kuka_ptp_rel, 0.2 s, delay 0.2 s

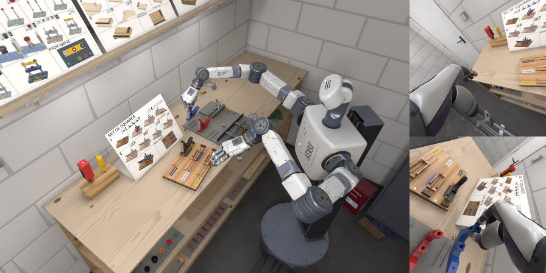R joints 107 62 -104 67 116 -61 -50, 643 -455 187, 13 -13 -98, 69 72 -1, 3, tips 15 33 123, 16 57 124, 7 45 63, -10 43 56, -22 41 51. L joints 116 36 -84 111 72 -90 74, 539 89 338, 17 0 -99, -99 0 -17, 96, tips 15 12 123, 21 -106 124, 4 -106 125, -13 -107 122, -28 -104 102. Torso joints 668. Base. Camera 743 868 1253, -10 -71 -70, -99 15 -1

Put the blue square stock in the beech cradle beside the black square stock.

R: PTP_REL {A1 1.19, A2 -2.38, A3 -0.79, A4 5.80, A5 -5.24, A6 2.01, A7 8.09}
R: GRIP(0.0)
L: PTP_REL {A1 -0.05, A2 0.11, A3 -0.02, A4 0.15, A5 -0.05, A6 0.04, A7 0.06}
